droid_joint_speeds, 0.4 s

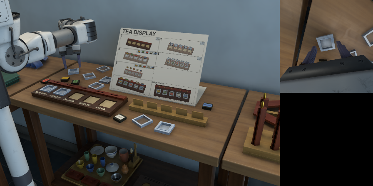R joints -2 87 -96 67 89 -83 22, 759 367 841, 0 0 -100, 73 -69 0, 66. Torso joints 652. Base. Camera -128 -781 1377, 70 54 -46, 59 -80 -4

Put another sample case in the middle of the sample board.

[-0.02, -0.08, -0.02, -0.03, -0.06, 0.05, -0.01, 0.40, 0.000, 0.000, 0.000, 0.000]
